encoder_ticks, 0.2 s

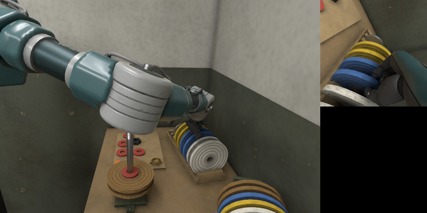R joints 64 53 -84 84 95 -34 -62, 617 -194 143, 37 -10 -92, 26 97 0, 8, tips 15 30 125, 15 63 126, 6 43 75, -10 41 66, -21 39 60. Torso joints 776. Base. Camera 135 -718 527, 48 80 -36, 86 -50 4
2781,2651,1091,3008,3125,1661,1340,8,15,30,125,15,63,126,6,43,75,-10,41,66,-21,39,60,776,0,0,2048

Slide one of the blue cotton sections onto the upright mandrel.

2782,2652,1091,3009,3124,1661,1341,0,15,37,125,16,57,126,5,43,74,-10,40,66,-21,39,60,776,0,0,2048
